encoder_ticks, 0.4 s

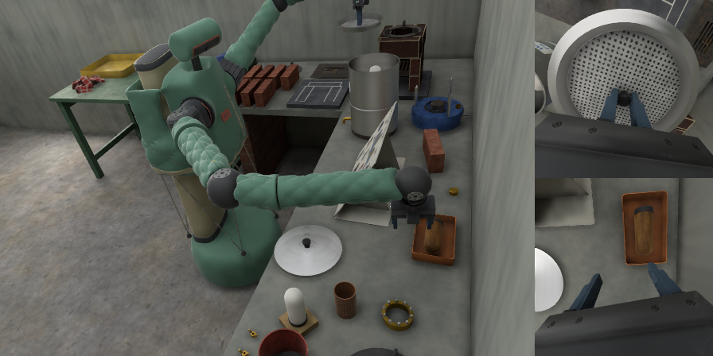R joints 97 55 -94 62 -71 89 -86, 925 -578 156, 3 29 -96, 100 5 5, 80. L joints 147 64 -128 98 114 -102 28, 685 519 414, 0 0 -100, 0 100 0, 21. Torso joints 468. Camera 884 -1464 1002, -31 75 -58, 95 27 -17
3151,2672,975,2754,1242,3056,1073,80,3724,2778,594,3158,3342,885,2367,21,468

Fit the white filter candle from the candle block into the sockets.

3183,2784,953,2870,1201,3072,993,80,3724,2777,594,3157,3342,885,2367,0,468
